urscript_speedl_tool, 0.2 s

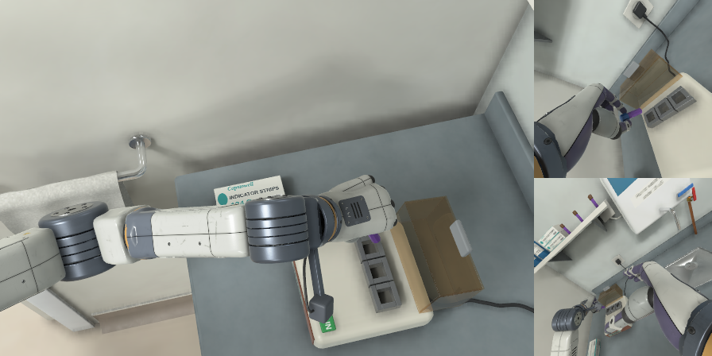R -16 560 -5, 24 30 92, 96 4 -26, 96, tips 15 -12 123, 21 106 124, 4 106 125, -13 107 122, -28 104 102. L 115 759 328, 11 93 34, -95 20 -23, 5, tips 15 -33 124, 15 -63 126, 6 -44 66, -10 -42 59, -21 -41 53. Camera 914, -3 88 47, 100 4 0

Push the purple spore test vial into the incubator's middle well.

speedl(in_tool([0.000, 0.000, 0.000, 0.00, 0.00, 0.00]), a=5) # right
rq_move(0) # right
set_thumb([0.000, 0.000, 0.000]) # right
set_index([0.000, 0.000, 0.000]) # right
set_middle([0.000, 0.000, 0.000]) # right
set_ring([0.000, 0.000, 0.000]) # right
set_little([0.000, 0.000, 0.000]) # right
speedl(in_tool([0.062, -0.005, -0.017, -0.02, -0.37, 0.62]), a=5) # left
rq_move(255) # left
set_thumb([0.000, 0.000, 0.000]) # left
set_index([0.000, 0.000, 0.000]) # left
set_middle([0.000, 0.000, 0.000]) # left
set_ring([0.000, 0.000, 0.000]) # left
set_little([0.000, 0.000, 0.000]) # left
